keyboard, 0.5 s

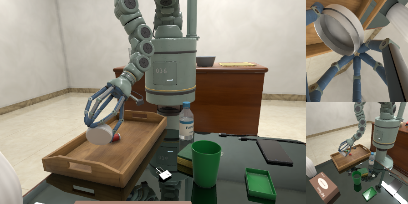R -211 235 601, -54 59 -61, -50 -80 -33, 66, tips 0 -96 190, 9 -3 192, 6 9 192, -6 9 192, -11 -3 191. Camera 365, -1 27 96, 100 3 0

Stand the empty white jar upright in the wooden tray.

> d14 f20 s24 i28 q19 j15 x14
